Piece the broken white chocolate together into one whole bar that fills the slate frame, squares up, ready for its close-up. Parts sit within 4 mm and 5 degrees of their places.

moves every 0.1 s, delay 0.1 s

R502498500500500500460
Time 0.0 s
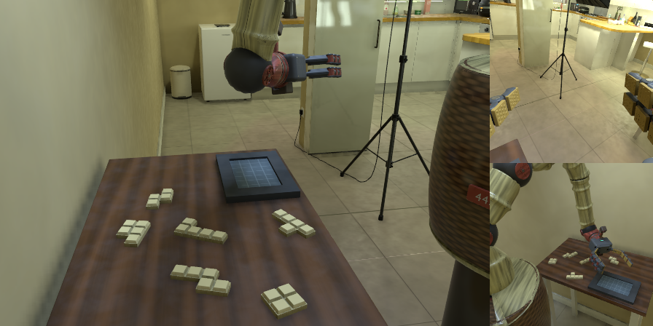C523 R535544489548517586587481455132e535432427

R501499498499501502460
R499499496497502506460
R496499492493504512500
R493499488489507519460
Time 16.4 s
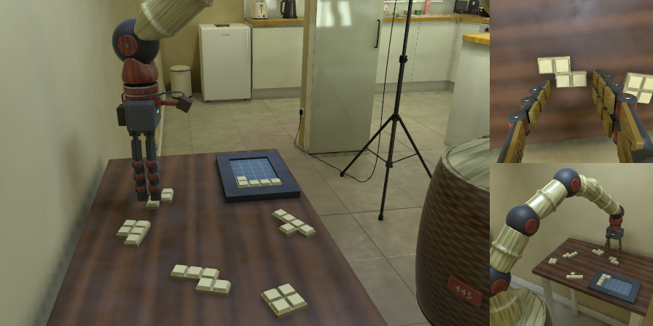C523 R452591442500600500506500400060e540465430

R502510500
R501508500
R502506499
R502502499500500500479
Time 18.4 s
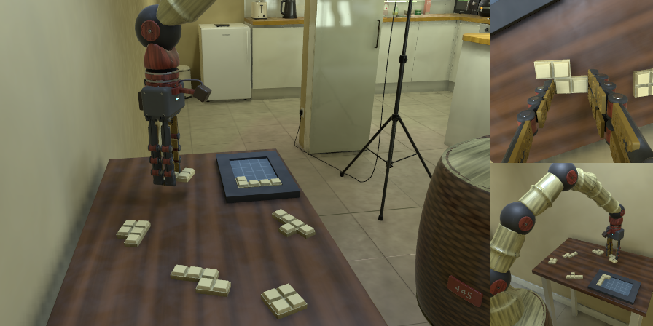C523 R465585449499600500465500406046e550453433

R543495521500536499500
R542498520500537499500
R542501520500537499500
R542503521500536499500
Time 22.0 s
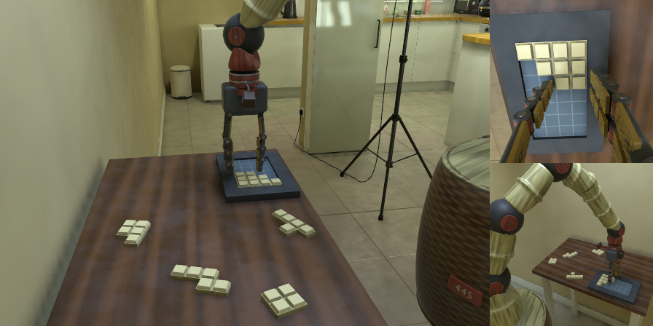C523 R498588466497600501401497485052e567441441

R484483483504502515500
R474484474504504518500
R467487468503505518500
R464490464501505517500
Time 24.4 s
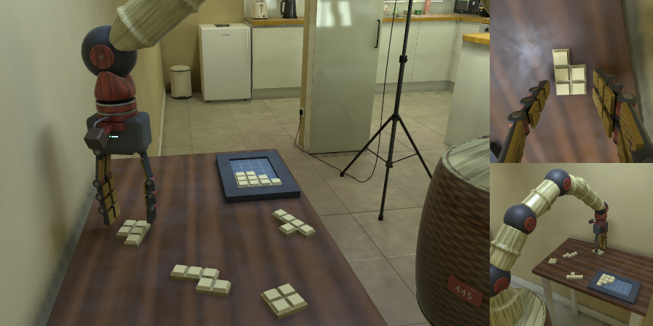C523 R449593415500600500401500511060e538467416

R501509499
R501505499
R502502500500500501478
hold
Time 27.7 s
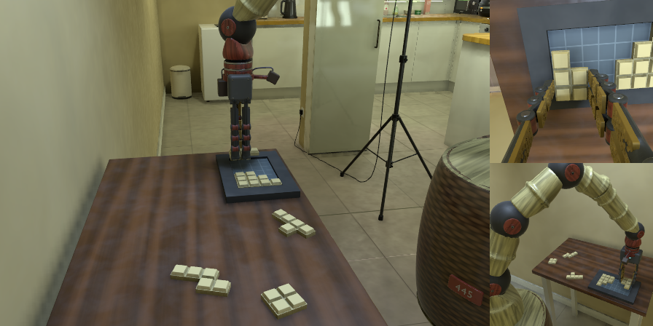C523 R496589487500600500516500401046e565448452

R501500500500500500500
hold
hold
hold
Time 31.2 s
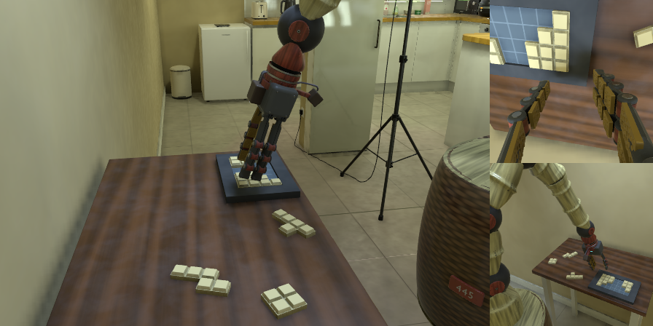C523 R502581441466594507525516404060e585430425

R509500438496495499500
R509499439496495499500
R509499439496494498500
R509499438496494497500
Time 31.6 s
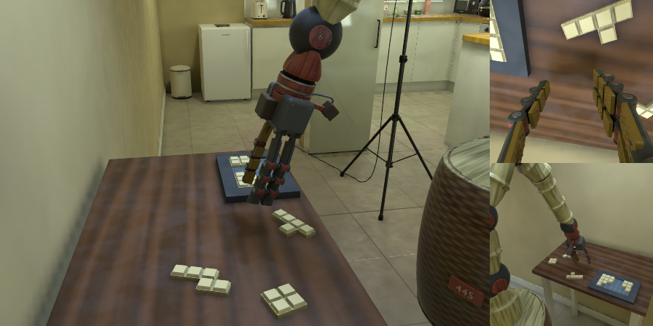C523 R506582415467594500532511406060e587429415

R509500438496495496500
R509503439497495493500
R509507440498495489500
R510510443500495486500
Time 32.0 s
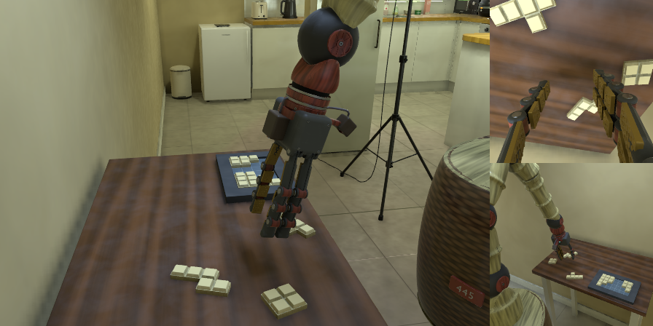C523 R510583389475597495539506408060e585431405

R509511448502496485500
R507511461503497486500
R505511476503498488500
R503509489501499492500
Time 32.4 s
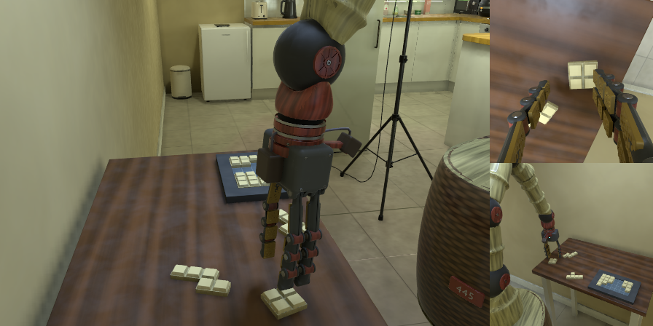C523 R513588369495600500544502410060e575437394

R501505497
R500501501
hold
hold
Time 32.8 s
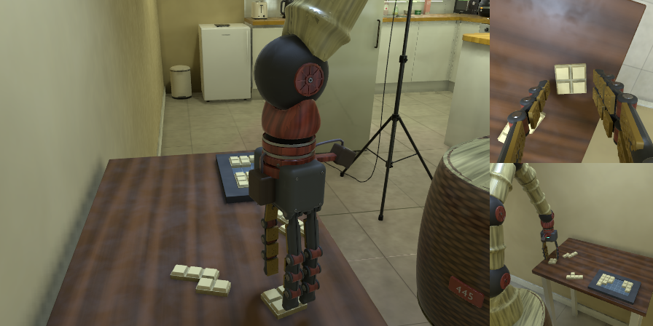C523 R513591367500600500545500411060e573439393

hold
hold
R500499501
R500500502
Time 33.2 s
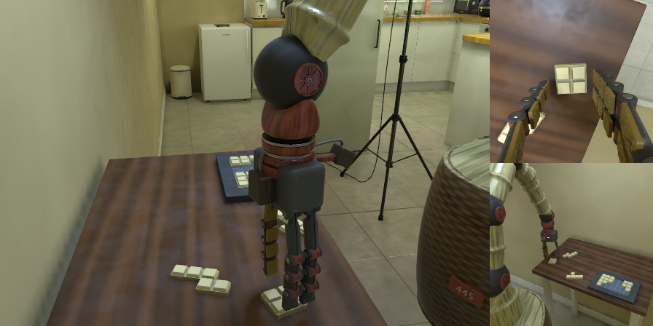C523 R513591367500600500545500411060e573439393

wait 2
R501498501
hold
R501500501
R501504500
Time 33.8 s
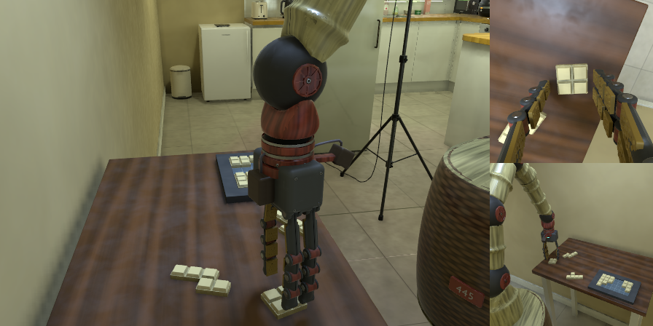C523 R513591367500600500545500411060e573439393

R501507500
R501509500
R501508500
R501505501
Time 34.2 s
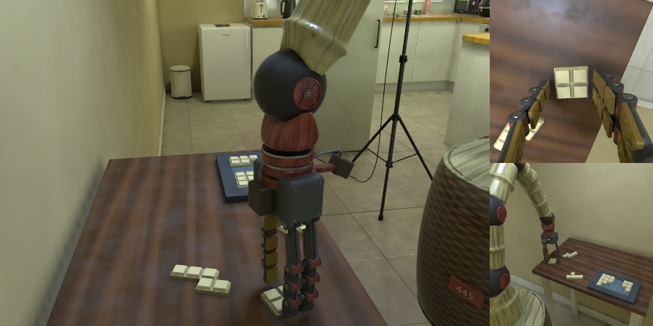C523 R513596367500600500545500411060e570442392

R501501501500500500478
hold
hold
hold
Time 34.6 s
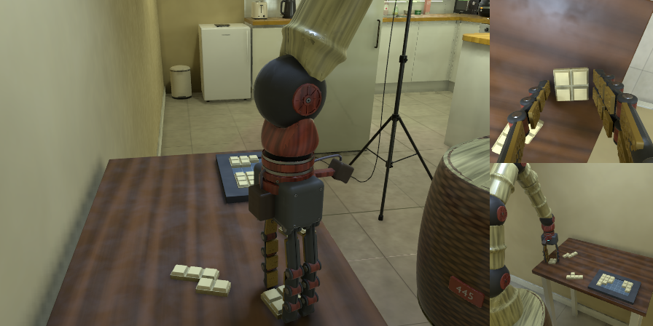C523 R513596367500600500545500411060e570442392

hold
hold
hold
hold
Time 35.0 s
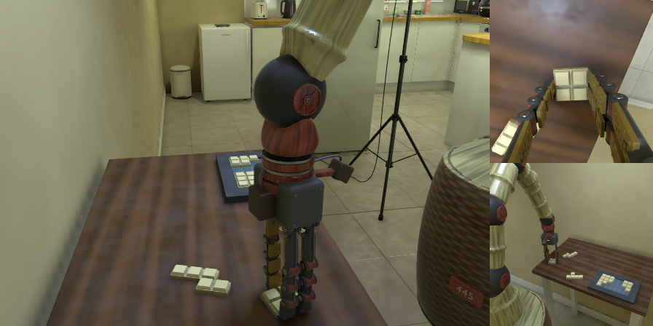C523 R513596367500600500545500411046e570442392

R501496501
R501488501
R500481503500499500500
R499478510500497500500
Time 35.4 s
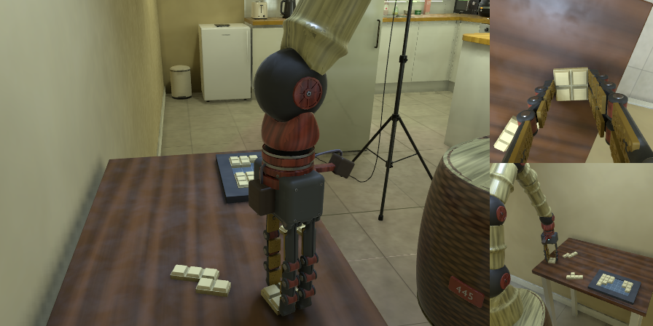C523 R513592367500600500546500411046e573440393

R498480521500494500500
R496482536500488500500
R494486549500484500500
R493490557500482500500
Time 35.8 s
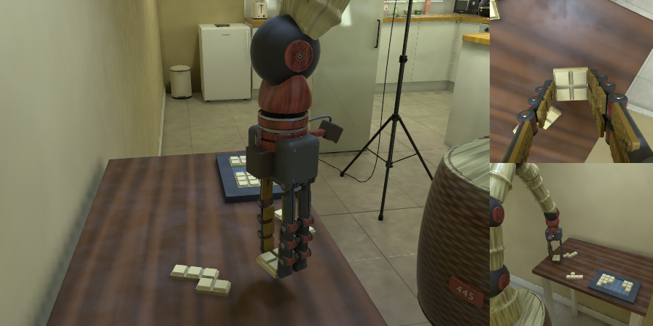C523 R511585382500600499560500420046e576435402

R493493560501481500500
R493496560501480500500
R493498560502480500500
R493499560502480500500
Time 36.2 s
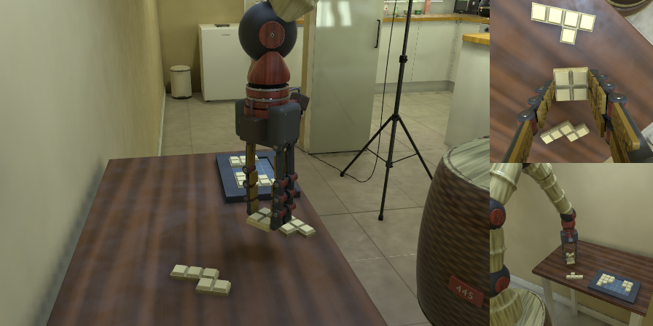C523 R508583408500600499581499441046e575434414

R493499560501480500500
R493499561501480501500
R493499561501480501500
R493499560502480501500
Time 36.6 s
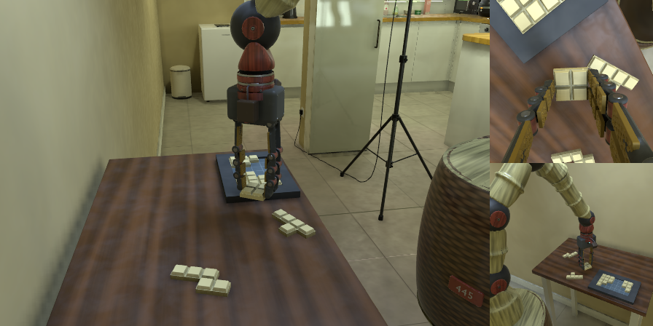C523 R504583435500600498595499468046e573436426

R493500560502480500500
R493502560501480500500
R493504558501480500500
R494505554501482501500
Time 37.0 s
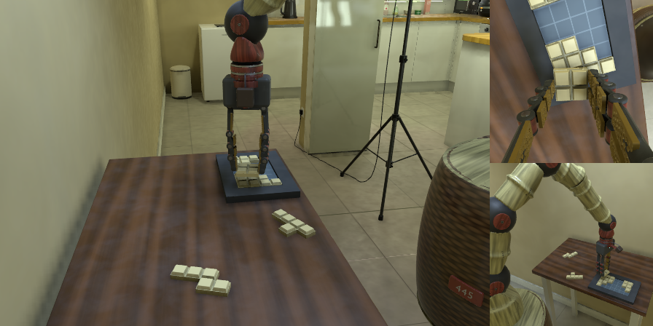C523 R500585461501600498600499498046e569440438

R495506546502485501500
R497507532502489501500
R499506517501493500500
R500504506
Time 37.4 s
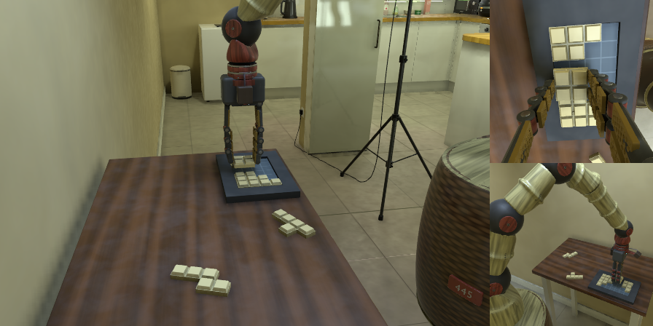C523 R498588476500600499599500515046e566445446

R501502501
hold
hold
hold
hold
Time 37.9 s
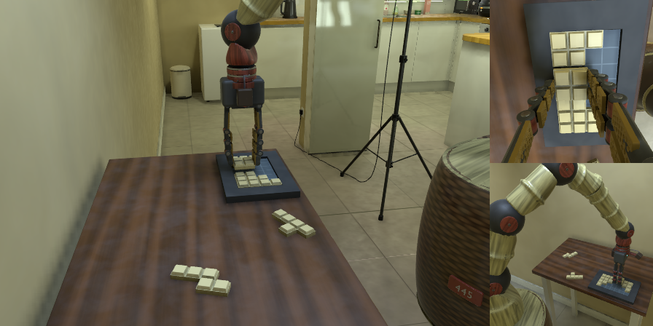C523 R498589476500600500599500516046e566445446

R501498499
Re494496501
Re494496501
R502498499
hold
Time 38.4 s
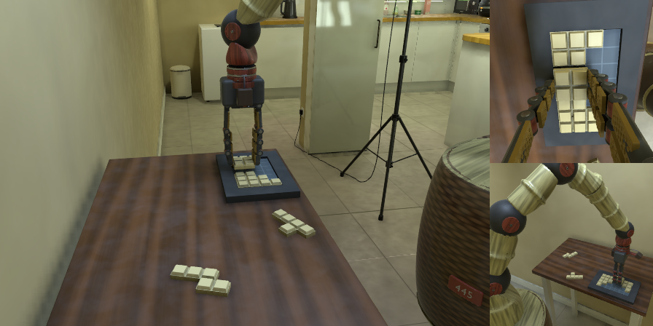C523 R498589476500600500599500516046e565444447

hold
R501499499
R501501499
R502503499
R502504499
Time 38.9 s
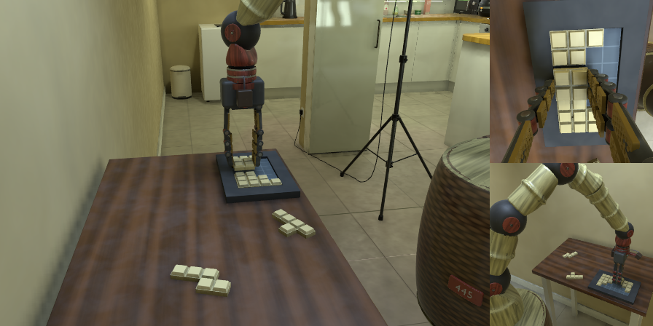C523 R498590476500600500599500516046e565445447

R502504500
R501503500
R500502501
R499501501
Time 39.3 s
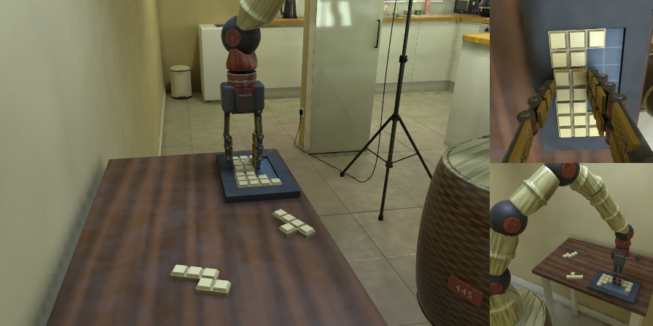C523 R498592476500600500599500516046e564446447

R500500500
R501500500
hold
hold
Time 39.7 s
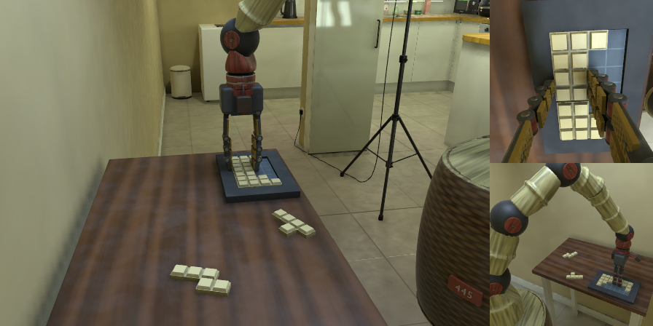C523 R498593476500600500599500516046e563447447

R502499499500500500510
R502499499500500500506
hold
hold
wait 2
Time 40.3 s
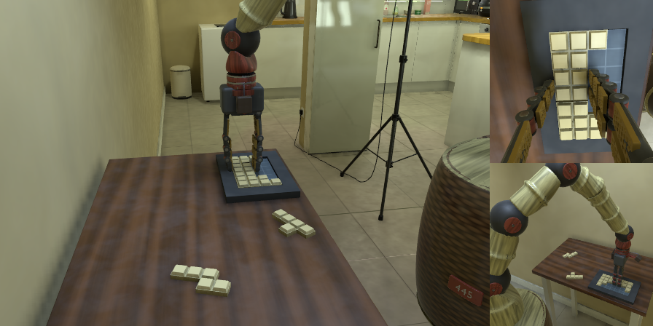C523 R498593476500600500599500516052e563447447

R500498500
R501493500
R501486500501500501484
R503481496503499506500
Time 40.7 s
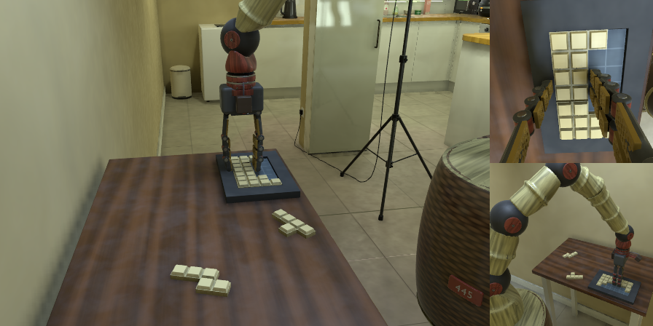C523 R498592476500600500599500516051e565445447

R505480489505497511500
R510482478506494515500
R514484467507492516500
R517488459506490514500
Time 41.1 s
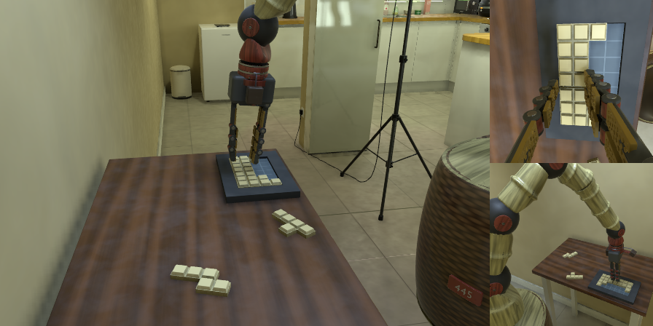C523 R500584469482598507596516523036e578435438

R518491455504489510500
R519495454502488504500
R520499453500488499500
R520503452499488494500
